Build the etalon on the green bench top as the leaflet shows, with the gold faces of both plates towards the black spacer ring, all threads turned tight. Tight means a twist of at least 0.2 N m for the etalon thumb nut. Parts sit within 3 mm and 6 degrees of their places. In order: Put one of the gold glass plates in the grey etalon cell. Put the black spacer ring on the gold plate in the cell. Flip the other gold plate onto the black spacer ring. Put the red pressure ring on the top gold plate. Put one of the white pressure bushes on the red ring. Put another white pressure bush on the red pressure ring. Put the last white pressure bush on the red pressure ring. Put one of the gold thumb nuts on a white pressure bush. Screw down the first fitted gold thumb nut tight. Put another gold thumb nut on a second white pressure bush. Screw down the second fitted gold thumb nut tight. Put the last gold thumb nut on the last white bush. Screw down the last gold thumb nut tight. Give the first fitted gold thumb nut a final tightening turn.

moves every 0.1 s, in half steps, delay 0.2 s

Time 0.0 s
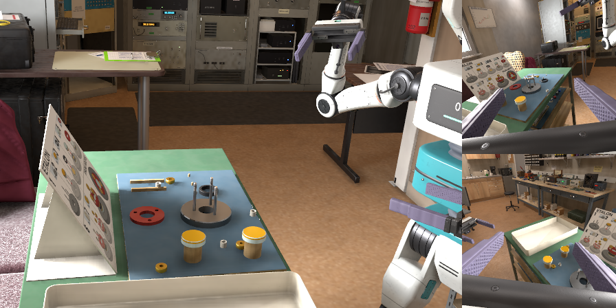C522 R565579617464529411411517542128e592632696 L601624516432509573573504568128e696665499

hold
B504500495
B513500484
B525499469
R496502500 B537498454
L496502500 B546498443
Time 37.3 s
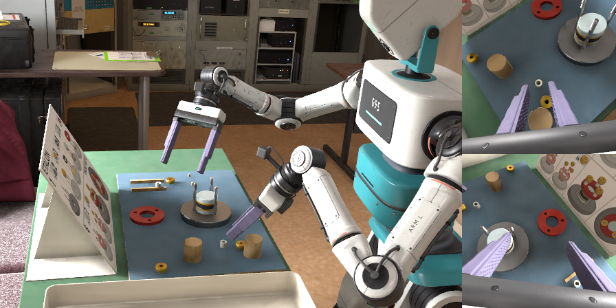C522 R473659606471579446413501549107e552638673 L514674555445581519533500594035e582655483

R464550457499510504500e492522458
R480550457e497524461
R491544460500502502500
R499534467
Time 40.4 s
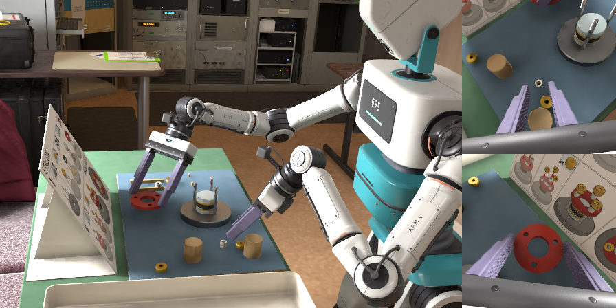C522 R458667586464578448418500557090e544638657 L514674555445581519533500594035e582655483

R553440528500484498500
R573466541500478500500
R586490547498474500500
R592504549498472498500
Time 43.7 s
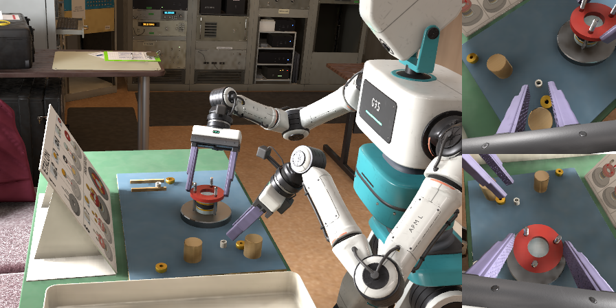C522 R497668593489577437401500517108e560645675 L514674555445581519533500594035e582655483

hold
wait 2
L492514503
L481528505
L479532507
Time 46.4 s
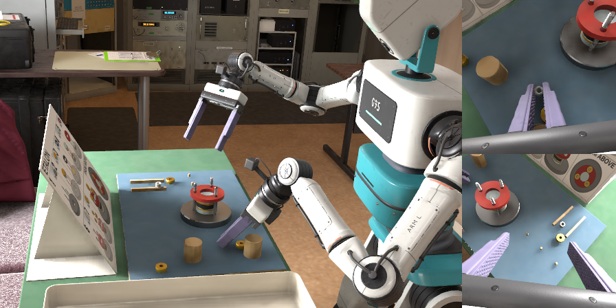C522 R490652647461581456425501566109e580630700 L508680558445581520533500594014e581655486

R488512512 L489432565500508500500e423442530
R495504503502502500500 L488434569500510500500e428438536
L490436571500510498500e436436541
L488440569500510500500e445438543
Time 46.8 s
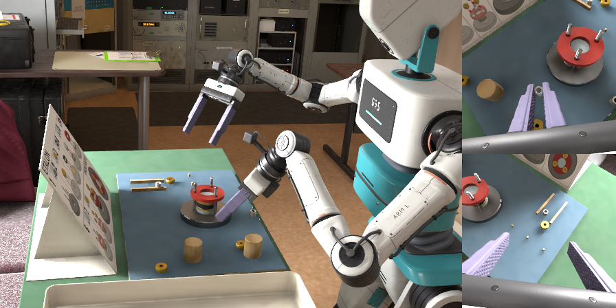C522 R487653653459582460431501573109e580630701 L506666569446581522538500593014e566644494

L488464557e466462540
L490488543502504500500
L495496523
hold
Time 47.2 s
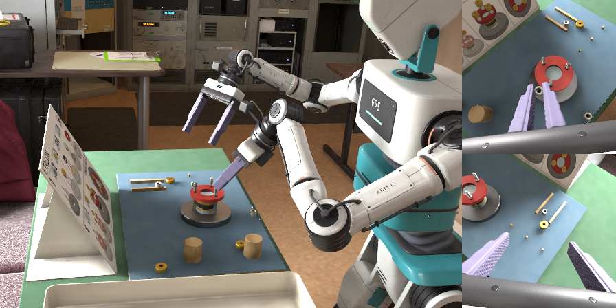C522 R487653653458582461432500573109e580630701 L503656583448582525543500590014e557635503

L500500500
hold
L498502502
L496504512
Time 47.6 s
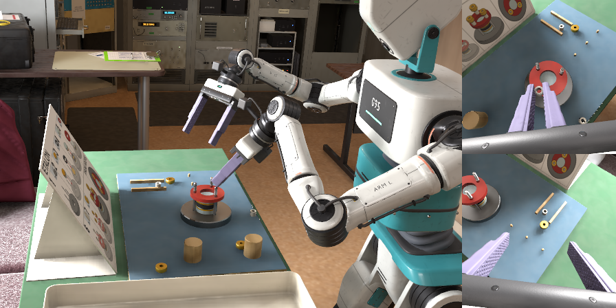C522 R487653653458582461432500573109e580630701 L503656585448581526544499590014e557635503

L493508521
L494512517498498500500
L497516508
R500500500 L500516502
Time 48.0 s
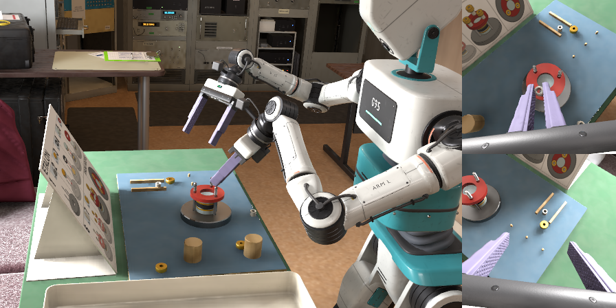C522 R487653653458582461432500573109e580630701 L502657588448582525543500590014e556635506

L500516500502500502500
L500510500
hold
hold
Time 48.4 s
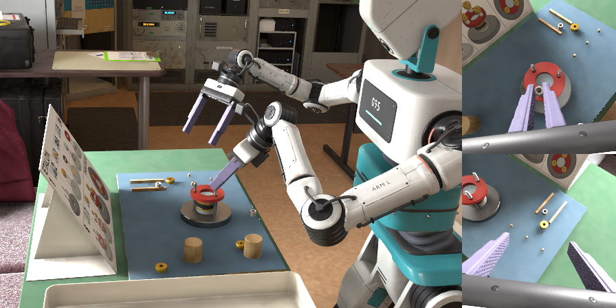C522 R487653653458582461432500573109e580630701 L502660588447581525543500590014e558636506

L500514500
L500528500
L500528500
L500518498500500498519
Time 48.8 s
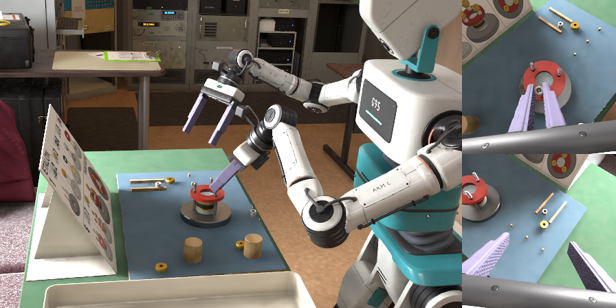C522 R487653653458582461432500573109e580630701 L502663589447581525543500590014e558637506

L500510498
hold
hold
hold
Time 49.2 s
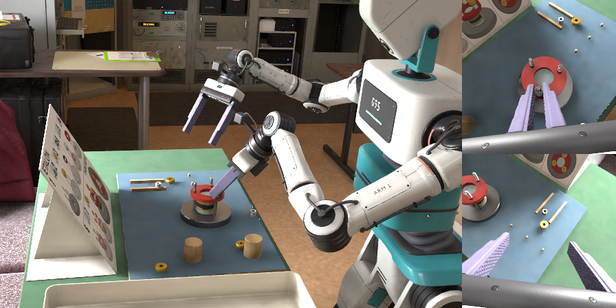C522 R487653653458582461432500573109e580630701 L502666588447581526543500590014e559639505

hold
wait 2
R516484502500496500497 L509486491500498500500
R533474497500492500483 L514472476500494502500
R549494465500482500500 L500472445500482502503e496482469
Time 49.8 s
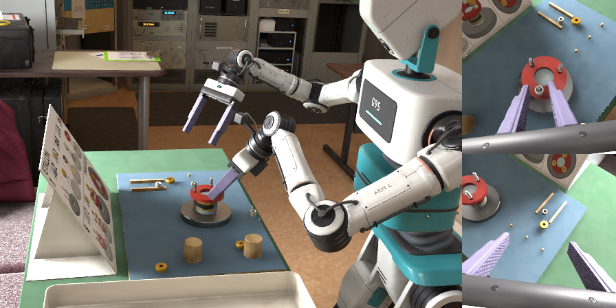C522 R488653653459582461431500573109e581629701 L502666588448581525543500590033e559638504

R560522432502470498470 L483486417500468500505e495472453
R564536416502466498500 L473498401500462500500e496464445
R565538414502464498484 L470502399498460500500e501470450
R564538416502464498500 L470502399498460500500e503468452
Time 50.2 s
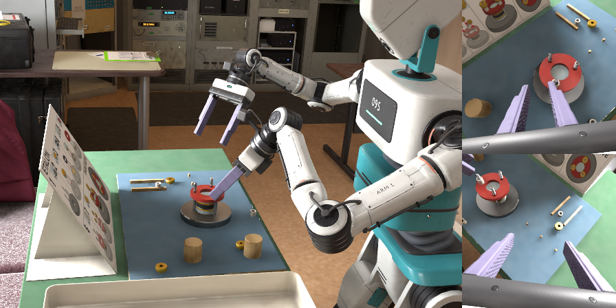C522 R499654644466583455420499560079e584631702 L501661574443581516526500596038e558633494

R564536416502466498487 L468504401500460500504e504472456
R566536416502466498500 L470504401500460500500e504468458
R564536418502464498487 L469506405500462500500e505474464
R564538420501464496500 L468514415500468500500
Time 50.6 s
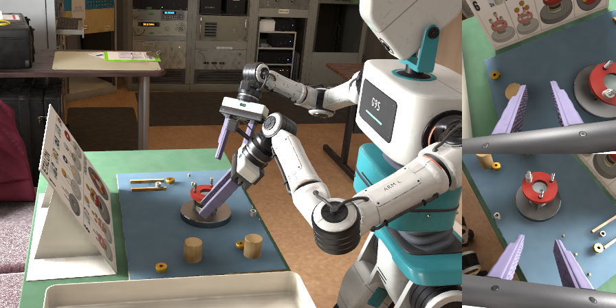C522 R514662624479584450407499537052e583636699 L494662551441581498496500600042e559626484

R559536424501468496497 L466526429498474500500
R541536439500478498500 L463536444498480500500
R522532459500488500500 L463542458500488502500
R509520481 L467538473500494502500
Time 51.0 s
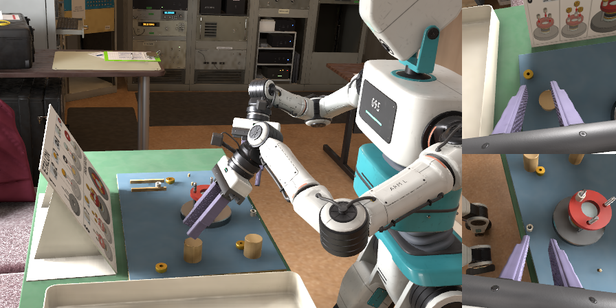C522 R527670607494585448401500512036e579643692 L486666534443581484473500596042e561626481

L476532486
R500500500 L486518496500500500500
L496506499
hold
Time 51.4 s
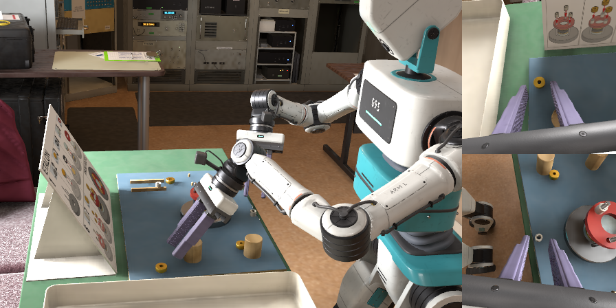C522 R529674603495585447400500509036e579644691 L480674528444581481468500595042e562628481

hold
R499514492
R499530482
R499534480
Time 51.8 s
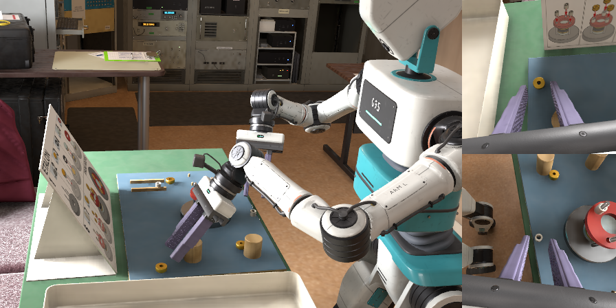C522 R529674603495585447400500509036e579645690 L480674528444580481468500595042e562628481

R499530482
R498526484
R500522486
R499512492
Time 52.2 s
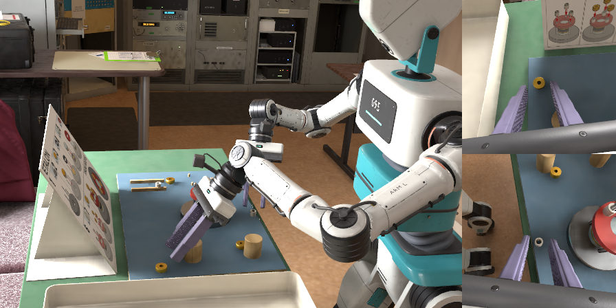C522 R529681599495585447400500509036e579649687 L480674528444580481468500595042e562628481

R500504498
hold
hold
R500500500500500500472
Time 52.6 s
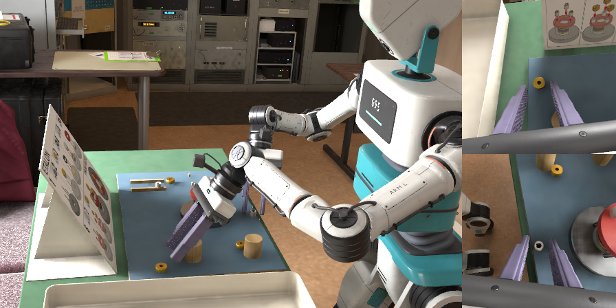C522 R529684597495585447400500509036e579649687 L480674528444580481468500595042e562628481

hold
hold
hold
hold
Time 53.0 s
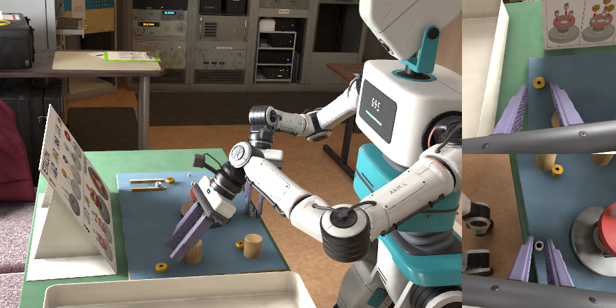C522 R529684597495585447400500509015e579649687 L480674528444580481468500595042e562628481

hold
R498496500
R496480499
R492460499500504500500e483498492
R470446496502516500500
R447436492500526500500
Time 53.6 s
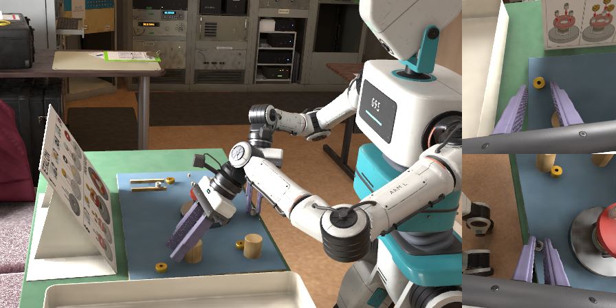C522 R528681597495585447400500510015e577649686 L480674528444580481468500595042e562628481

R433434491500534500500
R427436490500538500500
R425438489500538502500
R425442489500536502500
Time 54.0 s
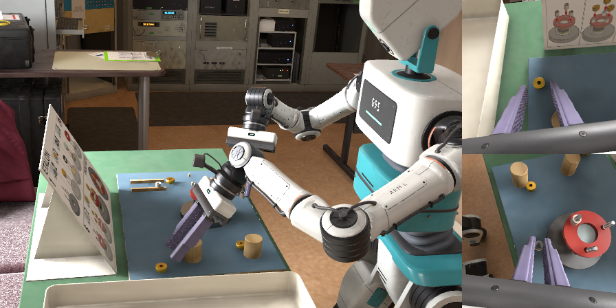C522 R516667596484585450405500531015e565647679 L480674528444580481468500595042e562628481

R427458490500530500500
R429474488500522500500e461488460
R441492490500512502500e474494468
R457504492500506502500
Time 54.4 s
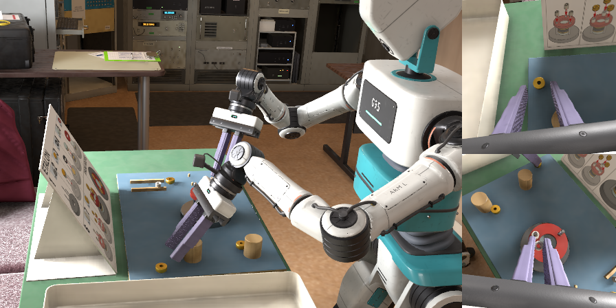C522 R501656594473585455414500552015e556643672 L480674528444580481468500595042e562628481

R478504497
R494500499
hold
hold
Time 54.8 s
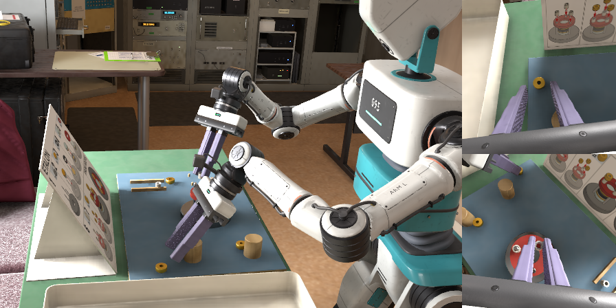C522 R492656592470585457418500557015e552642667 L480674528444580481468500595042e562628481

R488506496
R479510493
R485514494
R494516499500502502500
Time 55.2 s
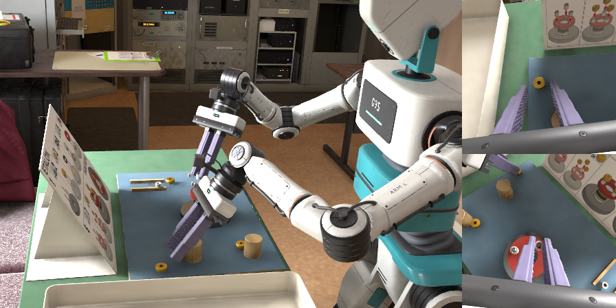C522 R489657591470585457418500557015e551642666 L480674528444580481468500595042e562628481

R498516502
R500514502
R500510500
hold
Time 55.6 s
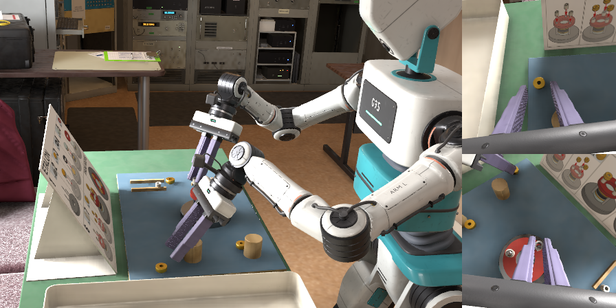C522 R488660591469585457418500558015e552643667 L480674528444580481468500595042e562628481

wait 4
R500498498
hold
hold
R500512498
R500526498
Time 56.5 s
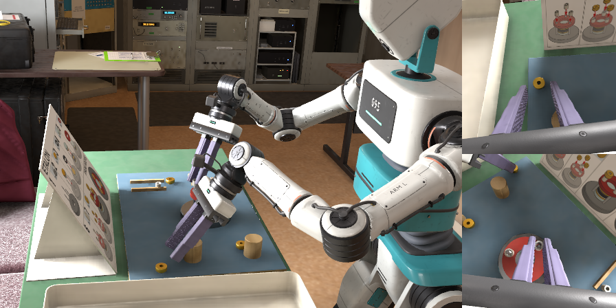C522 R488661591469585457418500558015e552643667 L480674528444580481468500595042e562628481

R500530498
R502524498500500500519
hold
hold
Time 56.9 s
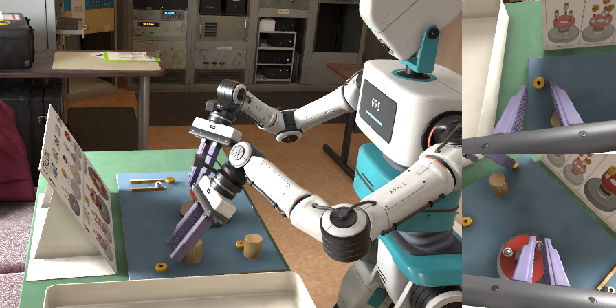C522 R488665591469585456418500557015e555645668 L480674529444580481468500595042e562628481

hold
hold
hold
hold
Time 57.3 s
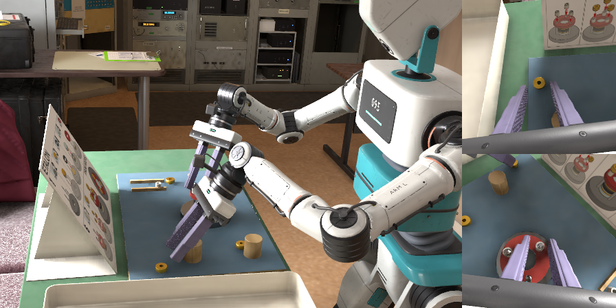C522 R489666591469585457418499557034e555645667 L480674528444580481468500595042e562628481

hold
hold
hold
R498502502
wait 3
R507482511
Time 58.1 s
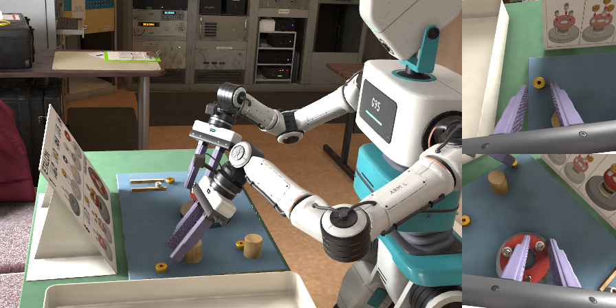C522 R488666591469585457418500557034e555645667 L480674528444580481468500595042e562628481

R511464524500504500500
R501456535500522502500
R490464541502544502500e501498504
R477486537502556502500e501508490
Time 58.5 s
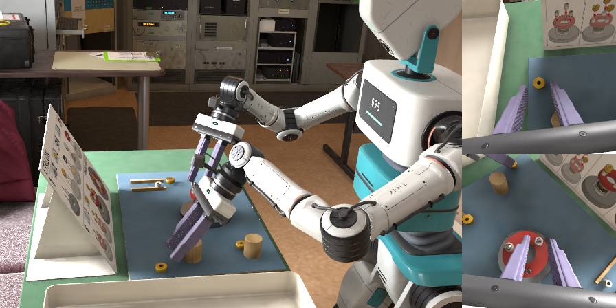C522 R489660596466585459423499563034e555643670 L480674528444580481468500595042e562628481

R467506532499560504500e498508486
R464514529501562504500e489492494
R466514529501564504497e480474501
R468514530501564504500e474466500
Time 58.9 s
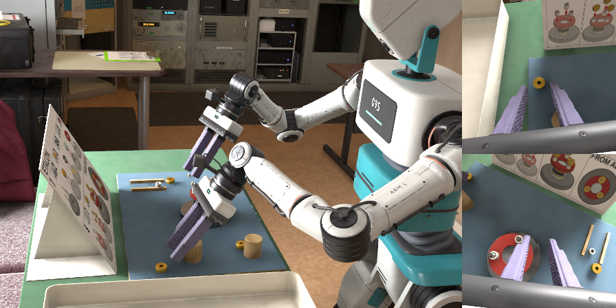C522 R483659603449584479458497591034e554644669 L480674528444580481468500595042e562628481

R470516530501564504500e469462494
R470514530499562506500e466460485
R471514530499562504500e463460477
R473516531499564504500e462458468
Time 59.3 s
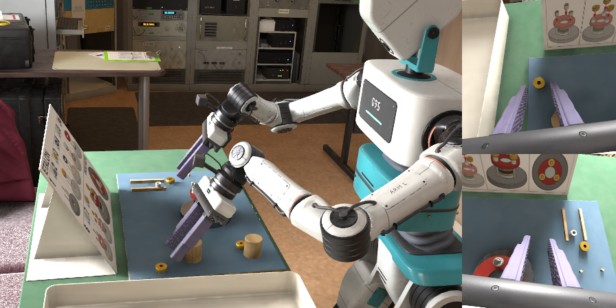C522 R477662609443582504501496600031e549638668 L480674528444580481468500595042e562628481

R473514531501564504500e463458462
R476514529501562504500e464456457
R476514529499562504500e466456453
R476514529499562506500e469456447
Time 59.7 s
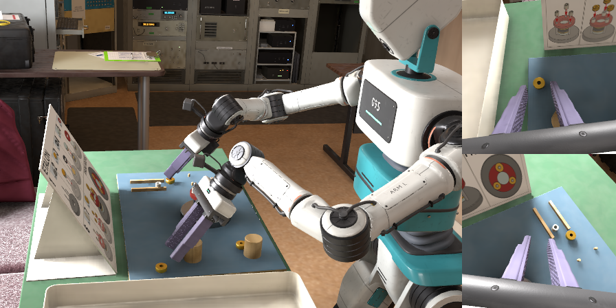C522 R470666617451580535553496585031e539626659 L480674528444580481468500595042e562628481

R478514527501562504500e472456438
R478514525499562504500e476456430
R480516525499560506500e482462427
R484522528501544504500e490476440
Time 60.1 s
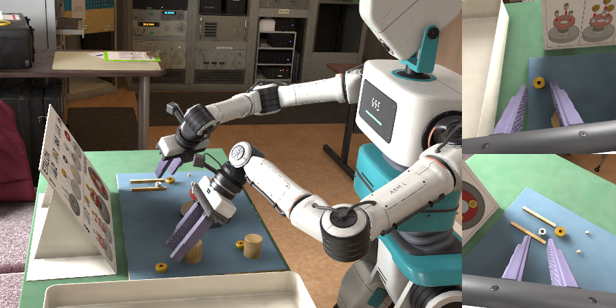C522 R465670623470578554587498550031e532616644 L480674528444580481468500595042e562628481

R488524525500526502500e495488463
R494516517498512502500e498496488 L500500500
hold
hold
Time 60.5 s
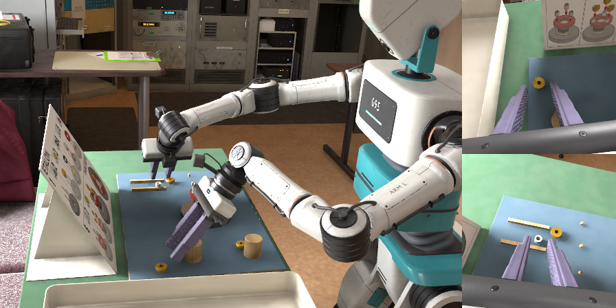C522 R462674628483578560596500527031e531612635 L480674528444580481468500595042e562628481

hold
R497514510
R493528519
R493532523
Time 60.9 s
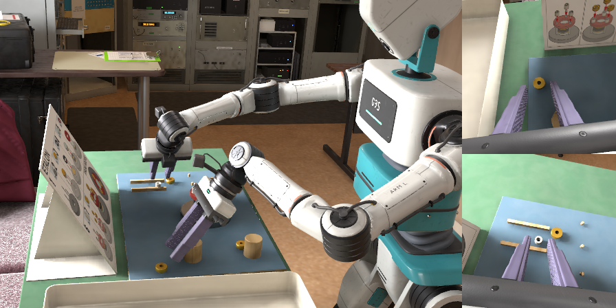C522 R462675629483578560596500528031e531613636 L480674528444580481468500595042e562628481

R493530521
R496524518
R496518516
R497512510
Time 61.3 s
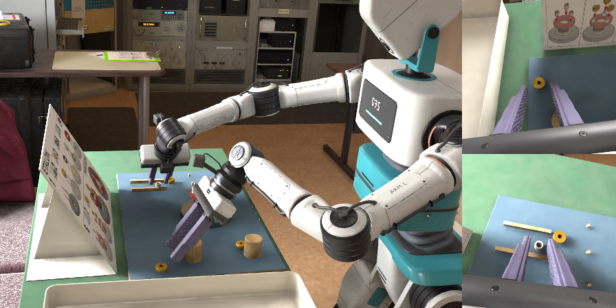C522 R460681634483578560596500528031e532616637 L480674528444580481468500595042e562628481

R500504502502500500500
R500500498
R500500500500500500500
R500500500500500500477
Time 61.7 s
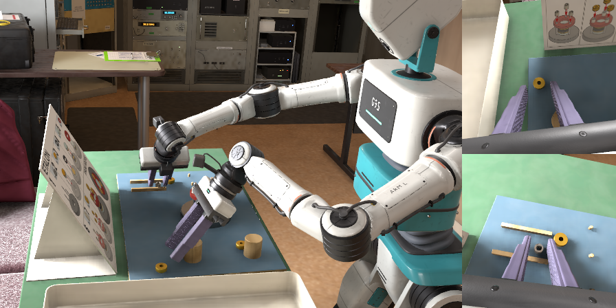C522 R460683635482578561596500528031e532616637 L480674528444580481468500595042e562628481

hold
hold
hold
hold
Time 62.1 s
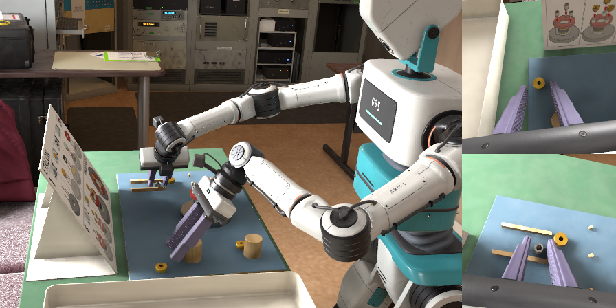C522 R460683635483577561596500528017e532616637 L480674528444580481468500595042e562628481

hold
R500496500
R502480498500496500500
R505462495500490500500
R514458486498476500500
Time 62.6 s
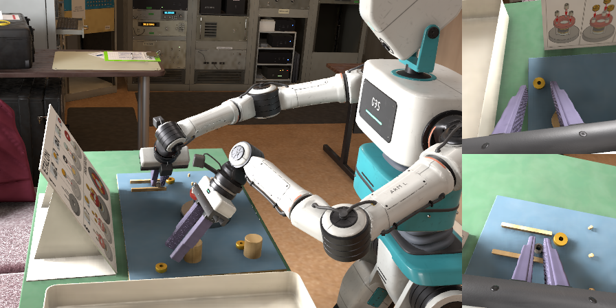C522 R460682635482577561596500528015e532616638 L480674528444580481468500595042e562628481

R526462475498462500500
R534466471500452498500
R537468467502444498500
R540468461500442498500
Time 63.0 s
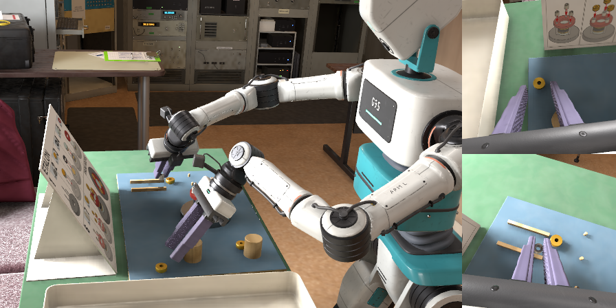C522 R464673631468578554587501550015e533612654 L480674528444580481468500595042e562628481

R542468459500440498500
R542470457500438498500
R544470458500438498500
R545468456500440498500
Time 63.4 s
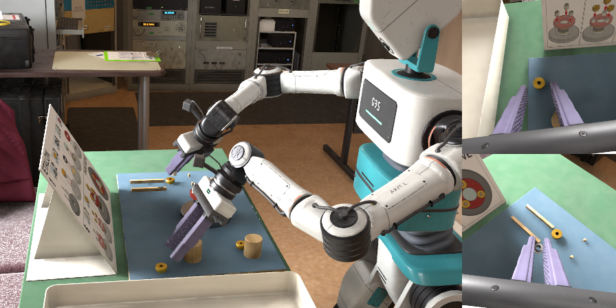C522 R473666622447577535556500583015e538609669 L480674528444580481468500595042e562628481

R545468456500440500500
R547470454500438500500e533476553
R549468454498438498500
R548476458498448498500
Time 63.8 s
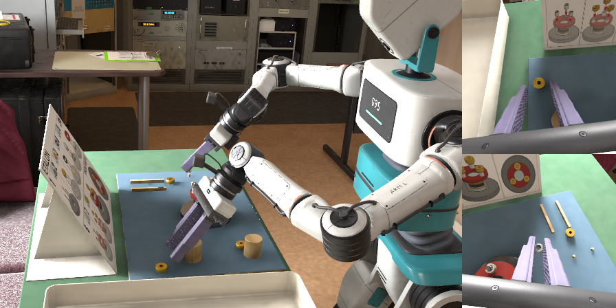C522 R484659612437577508512500599015e545604681 L480674528444580481468500595042e562628481

R541490465500468500500
R528500476500484500500
R512502490
R502502498
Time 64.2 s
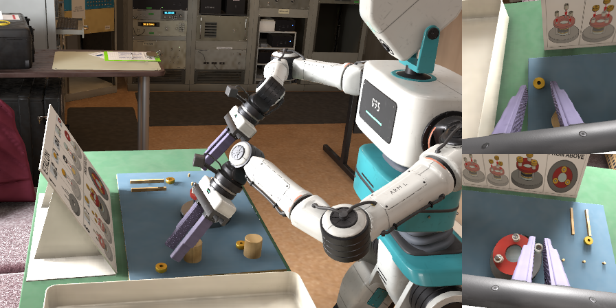C522 R493654604438577487480500598015e549603686 L480674528444580481468500595042e562628481

hold
hold
R509504493
R518508486
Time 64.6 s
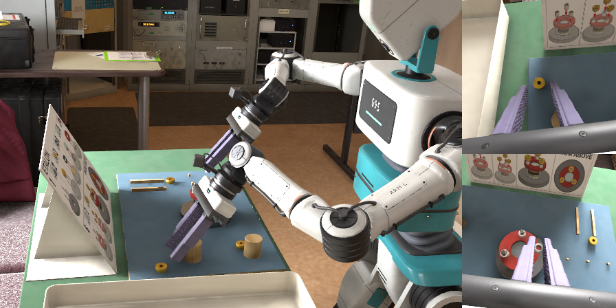C522 R494655603438578486479500598015e549603686 L480674528444580481468500595042e562628481

R516514490
R507516495
R502516498
R500514500
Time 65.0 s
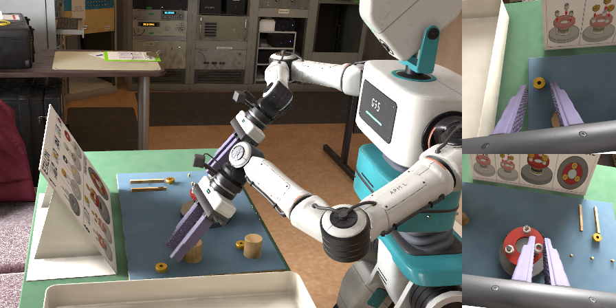C522 R497657601438577487479500598015e548604685 L480674528444580481468500595042e562628481

R500508500
R500506500
R498502500
hold
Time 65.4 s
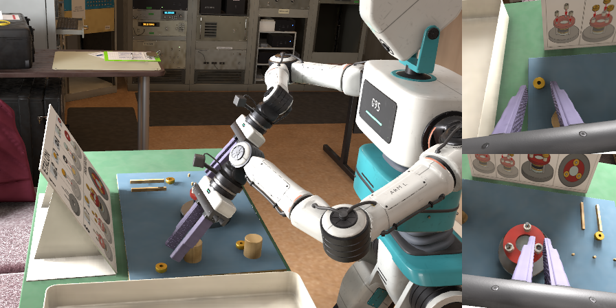C522 R497659601438578486479500598015e548605685 L480674528444580481468500595042e562628481

R500502500
R500514500
R500526500
R500526500
R500520500500500500514
